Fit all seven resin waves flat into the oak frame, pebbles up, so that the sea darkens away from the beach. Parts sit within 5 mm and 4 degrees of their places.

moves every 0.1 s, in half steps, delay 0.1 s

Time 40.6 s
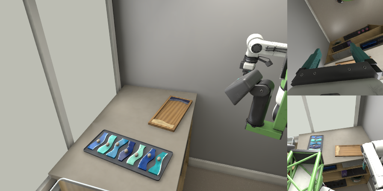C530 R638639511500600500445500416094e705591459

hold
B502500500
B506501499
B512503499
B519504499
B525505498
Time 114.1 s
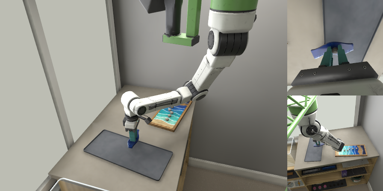C530 R482687462500600500480500402021e562630484

R568498589500468500500
R569500591500470497500
R569500591500470497500e570442554
R569498591500468500500
R567498592500468500500
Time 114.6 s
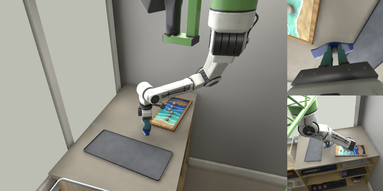C530 R502687488500600500512500401021e585615501

R568498589500470500500
R568498589500470500500
R569500591500468500500
R567500592500468500500
R568498589500470500500
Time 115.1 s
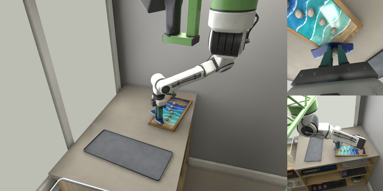C530 R518687509500600500537500407021e598603507

R568498589502470499500
R568498589502468499500
R567498592500468500500
R569498591500468500500
R568498589500468500500
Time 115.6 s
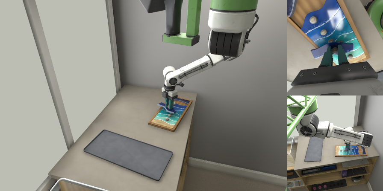C530 R538687535500600500564500423021e609586512

R568500589501468502500e511458512
R563500585502470503500
R556502576502470503500
R545506561503470505500
R533508547503472505500
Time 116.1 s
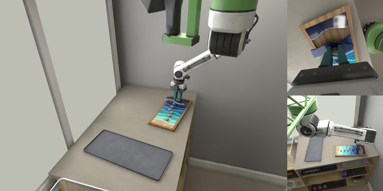C530 R552688555498600501581502441021e611580513

R521512529503480505500
R509514516502486503500
R503514505501492502500
R501510502
hold
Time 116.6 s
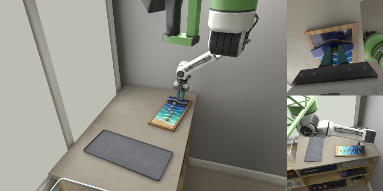C530 R556691561494600502588506454021e611581513

R500502500
hold
hold
hold
R499504498
R498510497
